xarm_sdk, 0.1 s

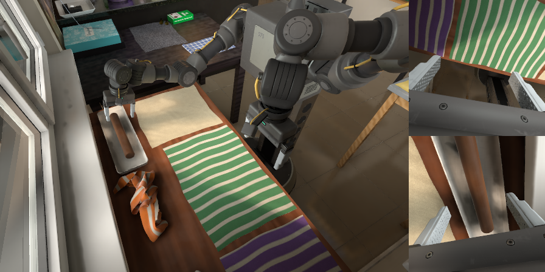R 745 -190 926, 24 0 -97, 97 -3 24, 90. L 474 364 1138, 0 0 -100, 0 -100 0, 110. Camera 783 602 1606, -32 -57 -76, -86 51 -1
right.set_servo_cartesian([744.9, -190.0, 925.9, 165.9, -0.5, 88.2])
right.set_gripper_position(696)
left.set_servo_cartesian([473.6, 364.3, 1138.2, 180.0, 0.0, 0.0])
left.set_gripper_position(850)

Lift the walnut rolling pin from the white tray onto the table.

right.set_servo_cartesian([751.2, -189.9, 910.7, 167.0, -0.5, 88.2])
right.set_gripper_position(599)
